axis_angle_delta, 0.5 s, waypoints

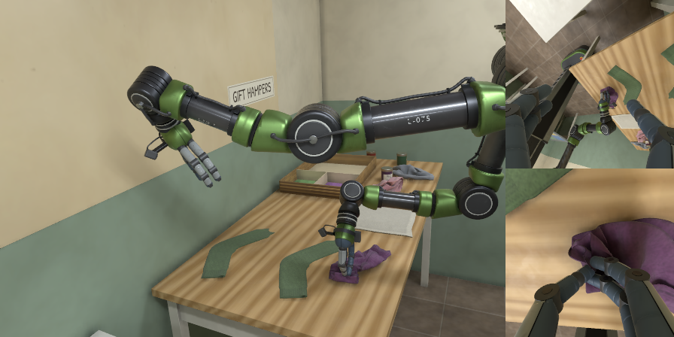R 497 -17 816, 0 11 -99, 4 -99 -11, 0, tips 0 -2 145, 12 9 147, -12 2 145. L 716 330 1217, -42 -21 -88, 76 -62 -21, 100, tips 0 59 145, 12 -58 147, -12 -58 147. Base. Camera 163 1040 1500, 49 -82 -29, -87 -49 -8

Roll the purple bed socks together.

right position: -0.2 3.9 1.7; rotation: -1.00 -0.05 0.01 6.1; thumb: 0.0 2.4 -1.5; index: 0.0 -2.1 -1.0; middle: 0.0 -1.6 -0.9
left position: 0.0 0.0 0.0; gripper: 10.0; thumb: 0.0 0.0 0.0; index: 0.0 0.0 0.0; middle: 0.0 0.0 0.0
base: 0.0 0.0 0.0
